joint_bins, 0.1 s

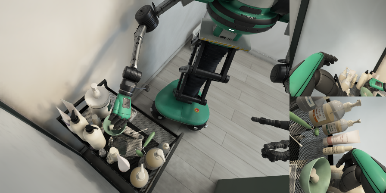R joints 30 49 -31 78 32 -30 -18, 625 -421 805, 39 -45 -81, 85 52 12, 18, tips 15 24 124, 15 70 126, 7 44 73, -10 41 65, -21 39 60. L joints 31 16 -11 89 83 -51 4, 594 49 1016, 2 -93 -37, -94 12 -33, 96, tips 15 12 123, 21 -106 124, 4 -106 125, -13 -107 122, -28 -104 102. Torso joints 271. Camera 828 -287 1382, -54 -7 -84, -27 96 10

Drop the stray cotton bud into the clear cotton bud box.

128 128 128 129 127 126 129 48 128 128 128 128 128 128 128 128 128 128 127 129 128 128 128 128 128 128 128 128 128 128 255 128 128 128 128 128 128 128 128 128 128 128 128 128 128 128 128
